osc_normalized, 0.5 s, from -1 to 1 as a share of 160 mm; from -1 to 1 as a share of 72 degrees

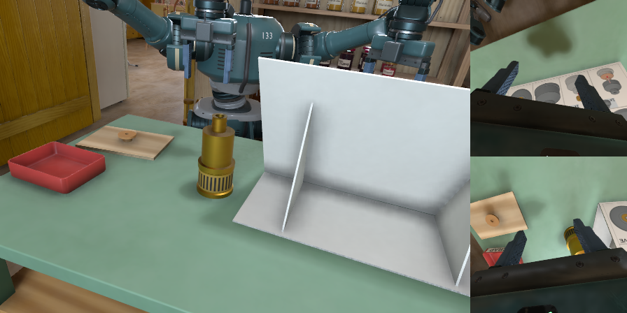R 431 -139 201, 0 0 -100, 33 94 0, 80. L 520 251 198, 0 0 -100, 84 54 0, 96. Base. Camera 1154 -183 364, -88 15 -45, 13 99 9

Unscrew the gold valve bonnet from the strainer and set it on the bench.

[0.246, -0.013, 0.001, -0.001, -0.001, -0.285, -0.45, 0.000, 0.000, 0.000, 0.000, 0.001, -0.780, -0.75, 0.000, 0.000, 0.000]
